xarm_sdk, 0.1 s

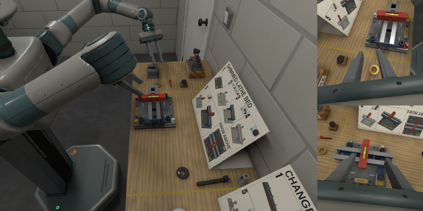R 500 60 197, 70 1 -72, 1 -100 -1, 78. L 599 298 182, 23 -63 -74, -94 -34 0, 36. Base. Camera 545 -615 769, 4 69 -72, 100 -7 0
right.set_servo_cartesian([500.1, 60.4, 197.4, -179.3, -44.0, -0.1])
right.set_gripper_position(520)
left.set_servo_cartesian([598.6, 298.2, 182.3, -179.7, -42.4, -70.4])
left.set_gripper_position(237)
base.move(0.0, 0.0, 0.0)

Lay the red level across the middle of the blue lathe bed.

right.set_servo_cartesian([480.7, 53.4, 205.8, -179.7, -43.8, -0.1])
left.set_servo_cartesian([599.1, 298.3, 182.1, -179.7, -42.4, -70.4])
base.move(0.1, -0.1, 0.0)
